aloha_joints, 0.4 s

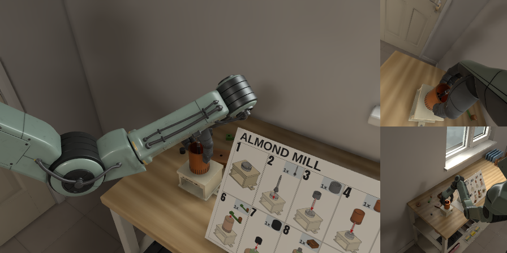R joints 40 34 73 39 -111 -90, 572 -265 141, 0 0 -100, 45 89 0, 52, tips 20 19 149, 31 90 150, 8 91 150, -13 49 80. Torso joints 752. Camera 25 -589 727, 66 42 -62, 49 -87 -6
[0.701, 0.589, 1.273, 0.680, -1.946, -1.578, 0.46, 0.020, 0.019, 0.149, 0.031, 0.090, 0.150, 0.008, 0.091, 0.150, -0.013, 0.049, 0.080, 0.752]

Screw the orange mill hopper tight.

[0.715, 0.453, 1.505, 0.643, -1.773, -1.190, 0.30, 0.021, 0.044, 0.144, 0.030, 0.079, 0.148, 0.008, 0.081, 0.147, -0.013, 0.049, 0.076, 0.752]
